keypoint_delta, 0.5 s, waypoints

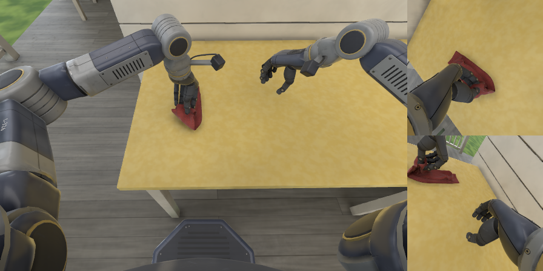R 214 410 442, -5 100 5, -65 -7 76, 43, tips 15 18 125, 21 76 125, 4 76 126, -12 77 121, -28 78 109. L -50 458 379, -11 88 -45, -24 -47 -85, 0, tips 15 -44 122, 23 -58 126, 5 -57 125, -13 -52 122, -27 -54 109. Base. Head 0 58. Camera 1313, 0 85 53, 100 0 0

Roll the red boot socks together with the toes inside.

R500500500503500497498500504t500500500i500500500m500499500r500500500l500499500 L498528552516459448510467443t506465477i497524489m500512494r500500500 E499500
